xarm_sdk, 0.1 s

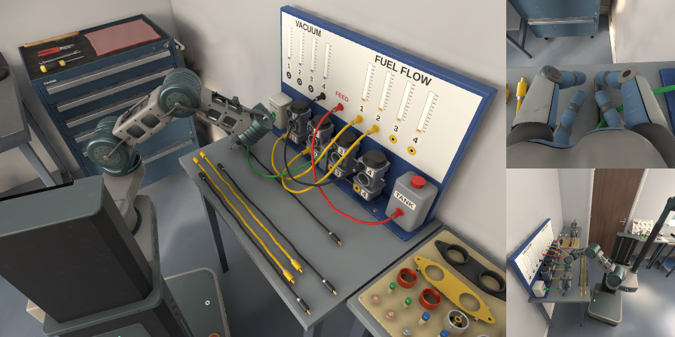R 368 -423 45, 69 20 -70, -28 -81 -51, 28, tips 0 -23 157, 23 0 158, 0 24 158, -23 0 157. Base. Camera -591 -283 800, 70 -14 -70, -26 -96 -7
arm.set_servo_cartesian([368.3, -423.4, 44.8, -143.7, -30.3, -39.5])
arm.set_gripper_position(148)
arm.move_thumb(0.0, -23.2, 157.5)
arm.move_index(23.4, 0.0, 157.8)
arm.move_middle(0.0, 23.8, 157.7)
arm.move_ring(-23.4, 0.0, 157.5)
base.move(0.0, 0.0, 0.0)

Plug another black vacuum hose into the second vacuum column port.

arm.set_servo_cartesian([373.9, -445.7, 44.7, -143.9, -30.6, -39.6])
arm.move_thumb(0.0, -23.1, 158.0)
arm.move_middle(0.0, 23.7, 157.8)
arm.move_ring(-23.3, 0.0, 157.5)
